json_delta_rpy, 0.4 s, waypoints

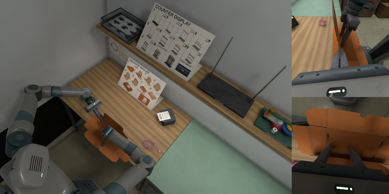R 532 43 837, 20 0 -98, -1 100 0, 70. L 564 202 923, -10 -77 -63, -99 -1 16, 2. Base. Camera 145 -397 2308, 49 30 -82, 64 -76 11

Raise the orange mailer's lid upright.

{"right": {"position": {"x": 0.4, "y": -0.3, "z": -11.0}, "rotation": {"roll": -0.7, "pitch": 0.0, "yaw": -0.6}, "grip": 0.55}, "left": {"position": {"x": -10.0, "y": -0.5, "z": -12.0}, "rotation": {"roll": 0.1, "pitch": -3.0, "yaw": -0.3}}, "base": {"forward": -0.1, "left": 0.6, "turn_left": 0.0}}
